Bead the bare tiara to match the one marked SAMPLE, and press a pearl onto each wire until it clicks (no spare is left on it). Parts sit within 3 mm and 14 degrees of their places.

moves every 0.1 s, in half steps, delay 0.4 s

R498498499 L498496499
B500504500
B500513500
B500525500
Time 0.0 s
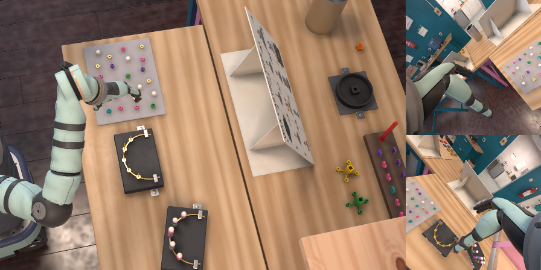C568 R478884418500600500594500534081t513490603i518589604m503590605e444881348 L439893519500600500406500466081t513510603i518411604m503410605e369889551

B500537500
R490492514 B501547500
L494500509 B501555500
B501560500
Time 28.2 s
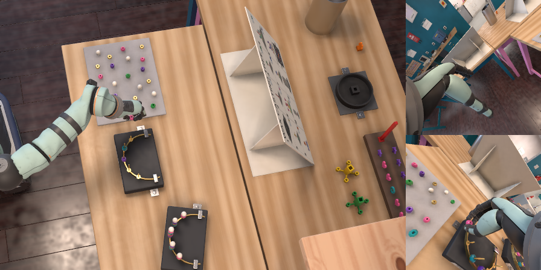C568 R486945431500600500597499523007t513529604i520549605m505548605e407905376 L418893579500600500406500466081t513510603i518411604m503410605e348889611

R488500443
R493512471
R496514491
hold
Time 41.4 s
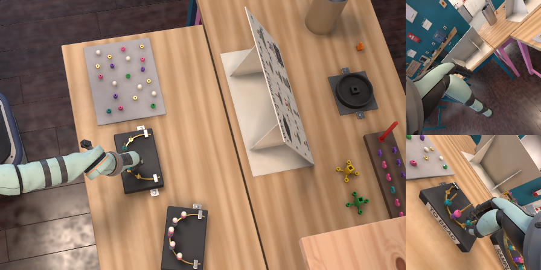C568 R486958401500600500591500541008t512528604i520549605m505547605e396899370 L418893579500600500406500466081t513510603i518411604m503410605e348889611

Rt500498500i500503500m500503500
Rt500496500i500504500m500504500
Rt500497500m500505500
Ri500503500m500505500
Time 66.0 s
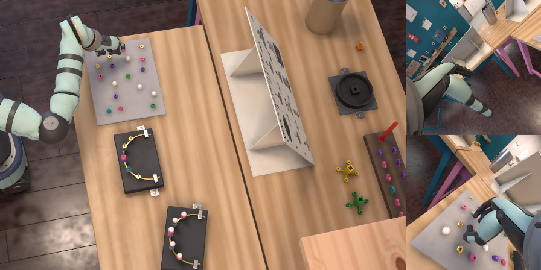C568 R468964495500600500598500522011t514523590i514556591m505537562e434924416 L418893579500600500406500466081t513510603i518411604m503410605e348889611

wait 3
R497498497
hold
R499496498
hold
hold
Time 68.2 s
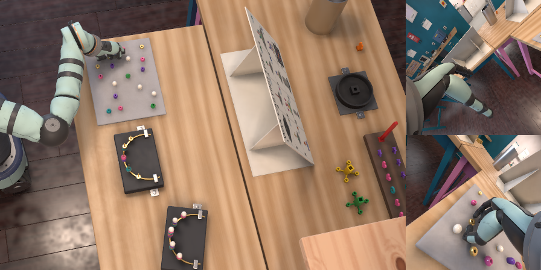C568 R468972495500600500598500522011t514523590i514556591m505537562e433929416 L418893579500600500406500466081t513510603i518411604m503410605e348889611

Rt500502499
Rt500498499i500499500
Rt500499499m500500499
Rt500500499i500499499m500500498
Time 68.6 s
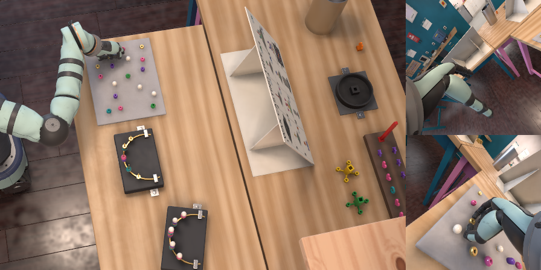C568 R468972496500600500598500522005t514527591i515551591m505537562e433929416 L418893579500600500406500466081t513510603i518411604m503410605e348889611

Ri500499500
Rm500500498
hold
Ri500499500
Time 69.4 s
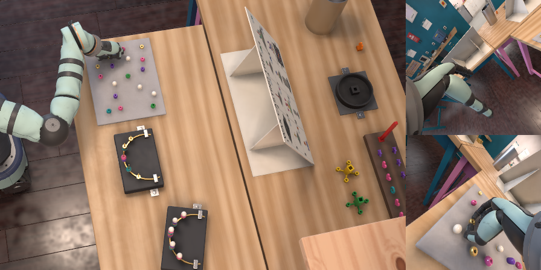C568 R468972496500600500598500522005t514526590i515550591m505537559e433929416 L418893579500600500406500466081t513510603i518411604m503410605e348889611

R500470494
R502454468
R508444440t500501500
R512444418
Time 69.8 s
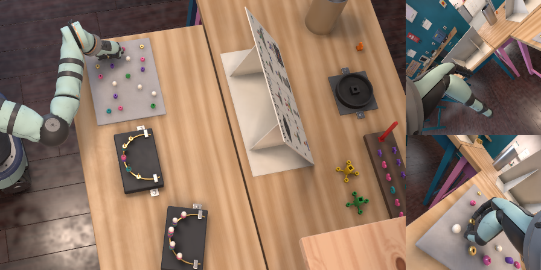C568 R468970495500600500598500522005t514526590i515550591m505537559e434928415 L418893579500600500406500466081t513510603i518411604m503410605e348889611

R515450405
R516456401
R515462398
R515464398
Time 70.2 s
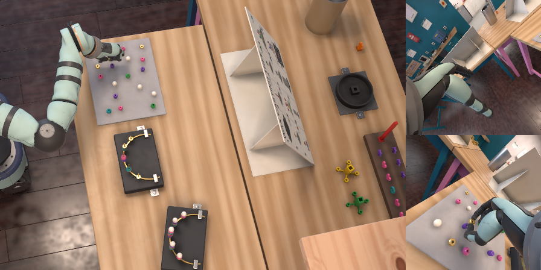C568 R470960484500600500598500522005t514526590i515550592m505537559e431921405 L418893579500600500406500466081t513510603i518411604m503410605e348889611

R515466396
R517470397
R517472397
R515474396
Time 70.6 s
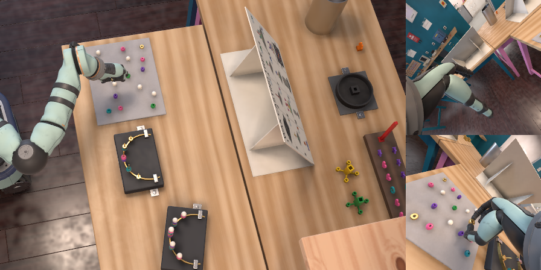C568 R474951461500600500598500522005t514526590i515550592m505537559e420913387 L418893579500600500406500466081t513510603i518411604m503410605e348889611

R516476395
R516480395
R515484398
R514490410
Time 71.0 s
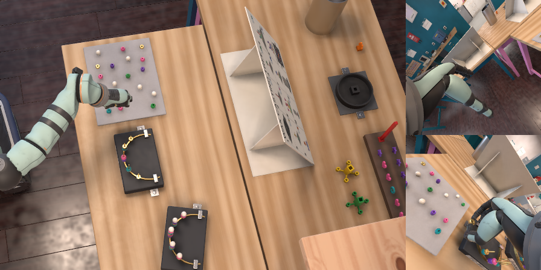C568 R478946438500600500598500522005t514526590i515550592m505537559e406904375 L418893579500600500406500466081t513510603i518411604m503410605e348889611

R510496424
R506504448
R503508472
R499506489
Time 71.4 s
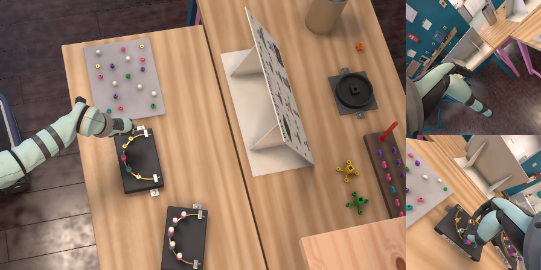C568 R481943416500600500598500522005t514526590i515550592m505537559e395896371 L418893579500600500406500466081t513510603i518411604m503410605e348889611

R497500497
hold
hold
hold
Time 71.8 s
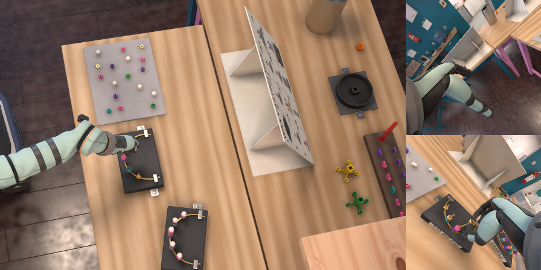C568 R483945408500600500598500522005t514526590i515550592m505537559e393894370 L418893579500600500406500466081t513510603i518411604m503410605e348889611

hold
R497498503
R497498505
R497496503
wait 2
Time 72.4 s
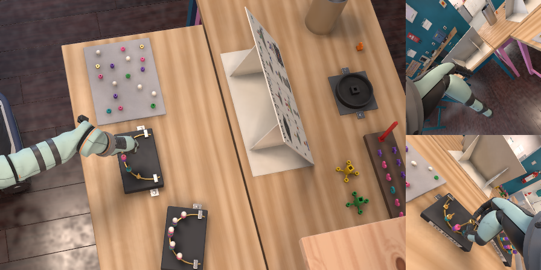C568 R483945408500600500598500522005t514526590i515550592m505537559e393894370 L418893579500600500406500466081t513510603i518411604m503410605e348889611

R498498499
R498500499
R498504499
R496506501
R496510501
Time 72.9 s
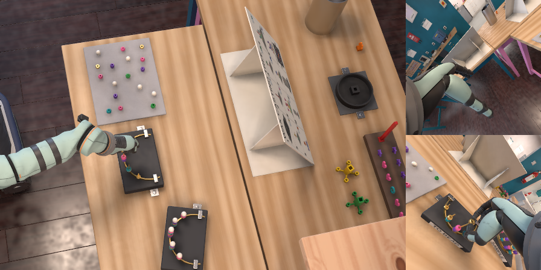C568 R483945408500600500598500522005t514526590i515550592m505537559e394894371 L418893579500600500406500466081t513510603i518411604m503410605e348889611

R498514499
R498520499i500498499
R498526501
R498528501
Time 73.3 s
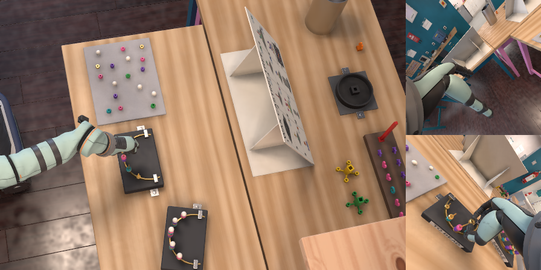C568 R483947408500600500598500522005t514526590i515550592m505537559e394895370 L418893579500600500406500466081t513510603i518411604m503410605e348889611

R498526499
R496514499i500499500
R496502501t500499500i500501500
R498498501t500498500i500502500
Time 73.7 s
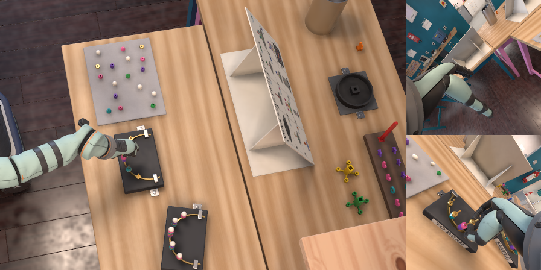C568 R483953408500600500598500522005t514526590i515549592m505537559e395896370 L418893579500600500406500466081t513510603i518411604m503410605e348889611

Rt500497500i500503500
Rt500497500i500503500
Rt500497500i499505500m500500501
R498494499t500499500m500500502
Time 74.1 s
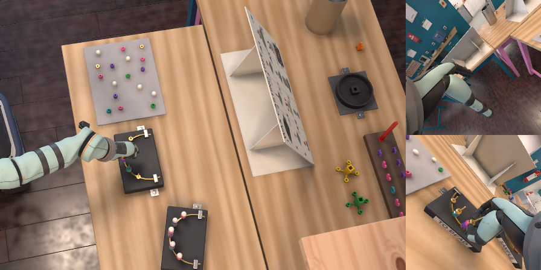C568 R483956408500600500598500522006t514525590i515550592m505537559e395897370 L418893579500600500406500466081t513510603i518411604m503410605e348889611

R496484499i499503500
R496470501m500500502
R498452501
R497438505
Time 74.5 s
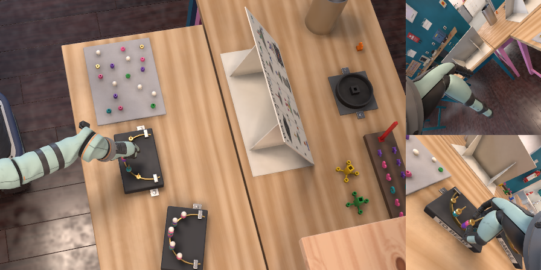C568 R483956408500600500598500522012t514522590i515555592m505537560e395897370 L418893579500600500406500466081t513510603i518411604m503410605e348889611

R490446522500498500500
R485462541500496500500
R478482569500496500500
R472498590500494500500
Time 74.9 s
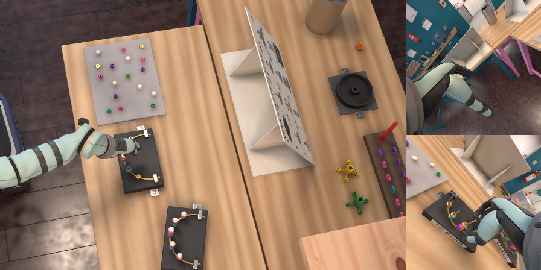C568 R483947409500600500598500522012t514522590i514556592m505537562e394895370 L418893579500600500406500466081t513510603i518411604m503410605e348889611

R470508596500492500500
R468512597500492500500e541530515
R468518597502492501500
R468522597502492501500
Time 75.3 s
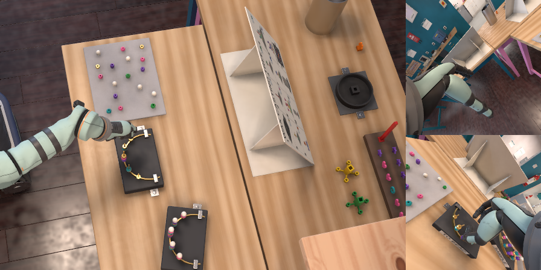C568 R478943423500600500597500525012t514522590i514556592m505537562e397897371 L418893579500600500406500465081t513510603i518411604m503410605e348889611

R468526597500492500500
R470526596500492500500
R470526596502492499500
R468528595502494499500
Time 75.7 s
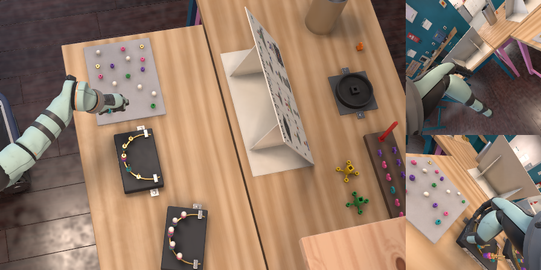C568 R472947444500600500595500531012t514522590i514556592m505537562e407904376 L418893579500600500406500466081t513510603i518411604m503410605e348889611

R469532593500494500500
R470534589500492500500
R475530578500494500500
R479528563500494500500
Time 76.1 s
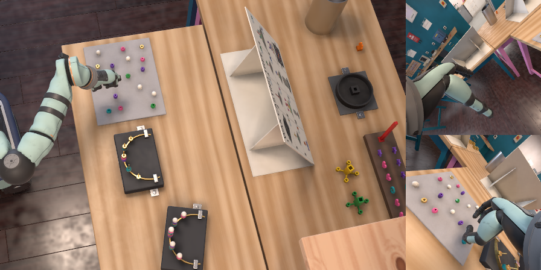C568 R466954466500600500593500536012t514522590i514556592m505537562e419914386 L418893579500600500406500465081t513510603i518411604m503410605e348889611

R482522543
R489516524
R495508509
hold
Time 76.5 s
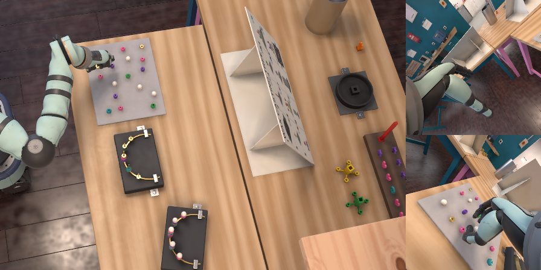C568 R460962484500600499591500540012t514522590i514556592m505537562e428922400 L418893579500600500406500466081t513510603i518411604m503410605e348889611

hold
R498496499
R498500499
R498512499
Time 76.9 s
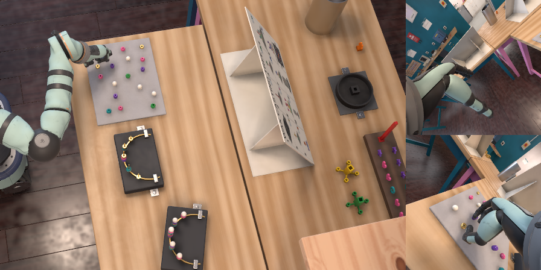C568 R459964487500600500591500541012t514522590i514556592m505537562e429924403 L418893579500600500406500466081t513510603i518411604m503410605e348889611

R499524498
R499528498
R498524499
R498518499
R498510499
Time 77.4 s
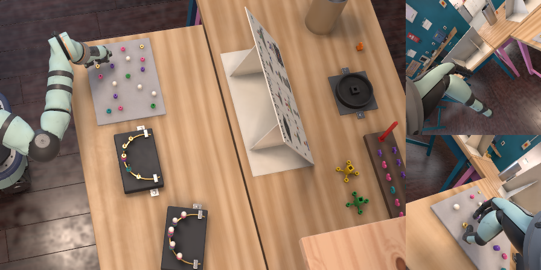C568 R459967487500600500591500541012t514522590i514556592m505537562e429926403 L418893579500600500406500466081t513510603i518411604m503410605e348889611

R496504499
hold
hold
Rt500502500i500497500
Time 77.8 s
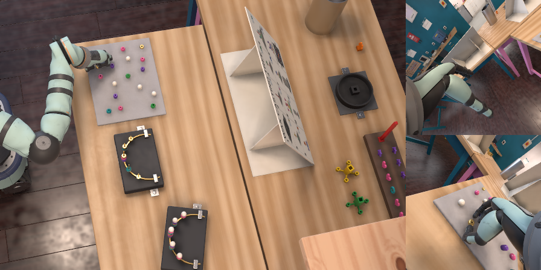C568 R459972487500600500591500541012t514522590i514556592m505537562e429929403 L418893579500600500406500466081t513510603i518411604m503410605e348889611

Rt501505500i501495500
hold
Ri500495500
Rt500502500i500496500
Ri500496500
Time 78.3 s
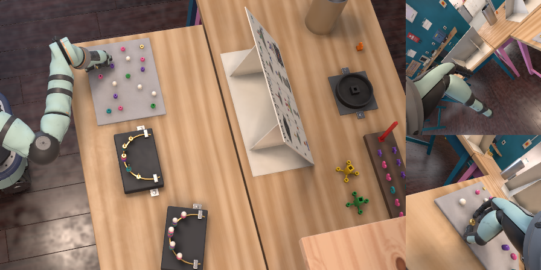C568 R459972487500600500591500541009t514524590i515554591m505537562e429929403 L418893579500600500406500466081t513510603i518411604m503410605e348889611

Rt499498500i500499500
Rm500500499
Rt500501500i500499500m500500498
hold
